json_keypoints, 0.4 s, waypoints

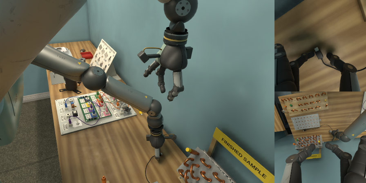R 538 -147 523, 0 0 -100, 0 100 0, 27, tips 0 -23 145, 23 103 129, 0 21 147, -23 103 129. L 654 9 17, 15 -9 -98, -51 -86 0, 33, tips 0 27 144, 23 -99 132, 0 -24 145, -23 -101 131. Base. Camera 268 -537 807, 35 78 -53, 92 -38 5
{"right": {"points": [538.4, -146.5, 642.8, 538.1, -170.0, 522.8, 538.1, -123.5, 522.7], "thumb": [0.0, -22.8, 144.7], "index": [23.0, 102.7, 129.0], "middle": [0.0, 21.4, 146.6], "ring": [-23.0, 102.7, 129.0]}, "left": {"points": [636.7, 19.8, 135.5, 640.8, -14.0, 17.5, 668.0, 31.3, 17.3], "thumb": [0.0, 26.9, 144.1], "index": [23.0, -99.3, 132.1], "middle": [0.0, -23.6, 145.4], "ring": [-23.0, -100.8, 130.6]}, "base": [0.0, 0.0, 0.000]}

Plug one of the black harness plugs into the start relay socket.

{"right": {"points": [538.8, -144.5, 642.8, 538.9, -168.6, 522.8, 538.9, -121.2, 522.7], "thumb": [0.0, -22.9, 144.5], "index": [23.0, 102.2, 129.1], "middle": [0.0, 21.3, 146.7], "ring": [-23.0, 102.2, 129.1]}, "left": {"points": [615.3, 18.9, 149.7, 641.2, -12.8, 34.2, 660.2, 33.1, 36.6], "thumb": [0.0, 26.0, 144.9], "index": [23.0, -103.2, 128.5], "middle": [0.0, -24.3, 146.5], "ring": [-23.0, -102.6, 129.4]}, "base": [-0.3, 0.4, 0.000]}
